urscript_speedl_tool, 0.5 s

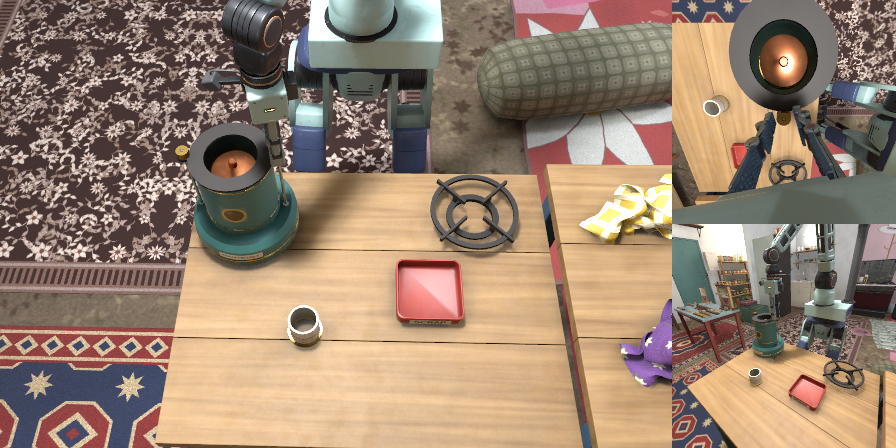R -132 869 686, 0 100 1, -23 -1 97, 33. Base. Camera 1134, -2 86 52, 100 3 0

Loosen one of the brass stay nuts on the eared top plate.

speedl(in_tool([-0.001, 0.000, 0.000, 0.00, 0.00, 2.08]), a=5)
rq_move(194)
set_base([0.000, 0.000, 0.000])
